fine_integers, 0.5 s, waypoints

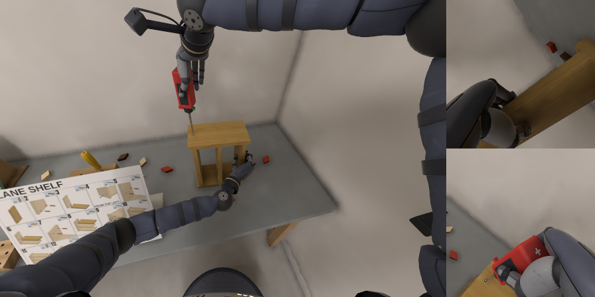R 558 97 452, 0 6 -100, 94 35 2, 26, tips 39 30 120, 15 74 125, 3 68 124, -12 61 120, -28 68 109. L 576 -74 141, 99 15 1, -15 99 1, 10, tips 15 -33 124, 20 -58 125, 4 -58 125, -12 -58 122, -28 -57 110. Base. Head 0 47. Camera 127 -1 671, 68 0 -73, 0 -100 0
55818,9683,45168,-17673,-25506,-782,2562,3906,3045,12035,1500,7409,12463,341,6804,12416,-1207,6063,12032,-2805,6793,10921,57644,-7356,14143,-1092,15615,1216,1013,1465,-3279,12434,2048,-5768,12539,405,-5817,12534,-1220,-5829,12185,-2785,-5717,10966,0,0,0,-3,8211

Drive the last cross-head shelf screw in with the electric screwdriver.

55828,9743,43812,-17749,-25413,-445,1090,2506,7677,9201,2029,3758,11105,508,5380,11876,-1203,6046,12025,-2797,6779,10919,57729,-7289,14145,-1151,15616,1128,0,1805,-6662,10938,1963,-4040,11829,451,-4997,12144,-1159,-5482,12021,-2559,-5210,10817,-9,1,4,-11,8213
